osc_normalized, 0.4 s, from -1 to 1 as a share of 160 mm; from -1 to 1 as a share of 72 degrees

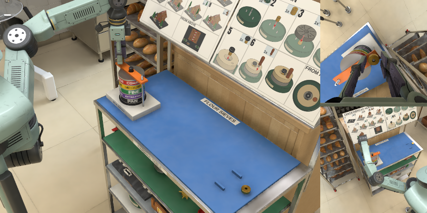R 755 101 197, 0 0 -100, 74 67 0, 37. Camera -110 -838 962, 59 50 -63, 65 -76 0

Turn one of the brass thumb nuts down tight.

[0.000, 0.000, 0.000, 0.000, 0.000, 0.004, 0.99]
